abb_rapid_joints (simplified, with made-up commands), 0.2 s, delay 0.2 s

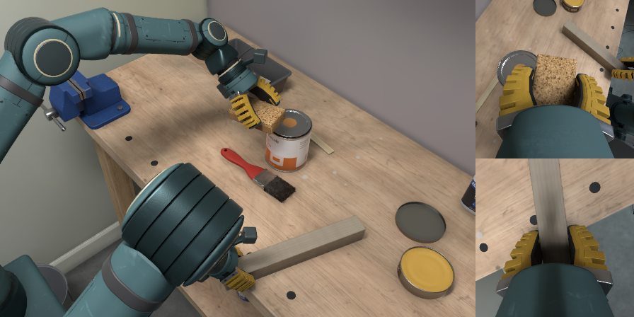R joints -7 36 8 135 65 -43 137, 484 -121 30, 52 -18 -84, -33 -95 0, 38. L joints -7 48 -10 66 40 59 85, 715 63 194, 19 -71 -68, -97 -26 -1, 58. Torso joints 99. Camera 166 -473 855, 46 51 -73, 75 -66 0
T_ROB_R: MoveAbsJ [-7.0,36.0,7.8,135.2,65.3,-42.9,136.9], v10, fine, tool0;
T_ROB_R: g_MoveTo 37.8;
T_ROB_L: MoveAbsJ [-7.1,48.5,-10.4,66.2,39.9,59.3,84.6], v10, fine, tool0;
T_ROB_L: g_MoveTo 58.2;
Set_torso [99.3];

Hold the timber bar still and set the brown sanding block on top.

T_ROB_R: MoveAbsJ [-6.9,36.2,7.7,135.1,65.1,-42.9,137.0], v10, fine, tool0;
T_ROB_R: g_MoveTo 29.8;
T_ROB_L: MoveAbsJ [-13.4,50.6,-7.2,67.5,37.0,61.9,82.4], v300, fine, tool0;
T_ROB_L: g_MoveTo 45.3;
